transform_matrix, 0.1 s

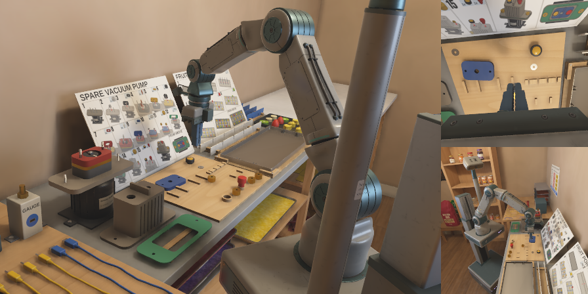R 607 100 122, 0 0 -100, 56 -83 0, 3. Base. Camera -482 594 563, 82 -44 -35, -44 -89 9
matrix: 0.830 0.558 0.002 0.607 0.558 -0.830 0.000 0.100 0.002 0.001 -1.000 0.122; gripper: 0.003
base: 0.000 0.000 0.000

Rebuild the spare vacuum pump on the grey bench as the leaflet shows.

matrix: 0.829 0.559 0.000 0.591 0.559 -0.829 0.002 0.151 0.001 -0.002 -1.000 0.143; gripper: 0.000
